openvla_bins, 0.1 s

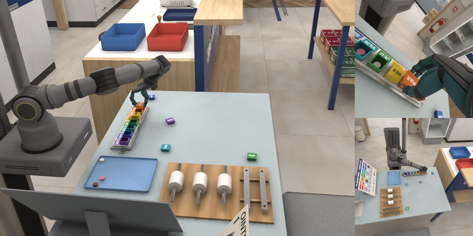R -162 -60 1606, 5 86 51, -96 -10 25, 28, tips 13 20 104, 19 60 105, 4 61 105. Base. Camera 1682, -5 -86 -51

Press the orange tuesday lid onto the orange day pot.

125 128 134 128 126 127 43 128 128 128 128 128 128 128 128 128 128 128 128
